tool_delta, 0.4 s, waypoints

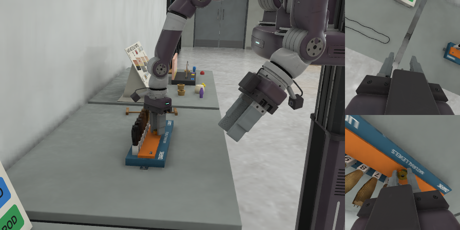R -41 424 1198, 1 100 1, 69 0 -73, 26. L 127 240 698, -61 78 -11, -18 -1 98, 46. Base. Camera 474, 1 29 96, 100 -3 0

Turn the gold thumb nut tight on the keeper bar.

R497500499501499500515 L500499501499499501500 B500500500
